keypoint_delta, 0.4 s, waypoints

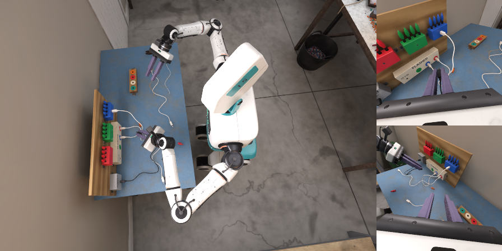R -229 925 645, -50 64 -58, -76 0 65, 34. L -290 1027 337, -69 61 39, 49 0 87, 12. Base. Camera 1949, -1 94 35, 100 2 0

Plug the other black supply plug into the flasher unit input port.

R500500500 L477518472469505427494504443
